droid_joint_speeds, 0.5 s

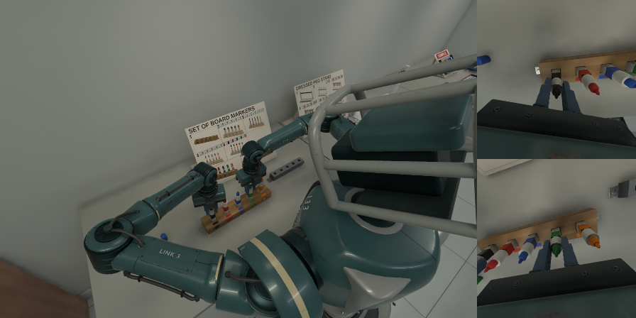R joints 92 15 -102 99 -90 79 -94, 405 2 105, 0 0 -100, -2 -100 0, 21. L joints 96 47 -108 115 89 -76 49, 402 182 104, 0 0 -100, -32 -95 0, 21. Torso joints 390. Base. Camera -17 331 811, 59 -38 -71, -54 -84 0

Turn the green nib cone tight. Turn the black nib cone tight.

[0.01, -0.01, 0.00, -0.01, 0.02, 0.00, 2.05, 0.83, 0.01, 0.00, 0.00, 0.01, 0.00, -0.01, -2.22, 0.83, -0.004, 0.000, 0.000, 0.000]
